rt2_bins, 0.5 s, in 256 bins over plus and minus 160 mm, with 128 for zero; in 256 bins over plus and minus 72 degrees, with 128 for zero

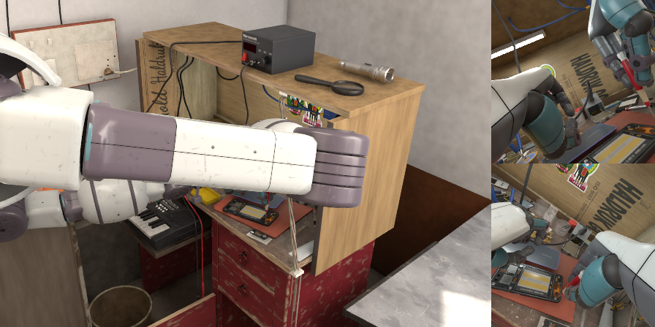R 744 -20 862, 6 6 -100, 99 13 6, 0, tips 22 44 153, 25 70 155, 9 56 79. L 793 99 830, 71 -25 -65, -66 5 -75, 0, tips 24 -45 133, 27 -72 135, 9 -54 93. Base. Camera -74 -853 1592, 58 66 -47, 76 -65 3

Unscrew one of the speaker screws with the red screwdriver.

0 125 127 127 128 127 34 255 128 128 128 128 128 128 128 128 128 128 128 128 128 128 128 255 128 128 128 128 128 128 128 128 128 128 128 128
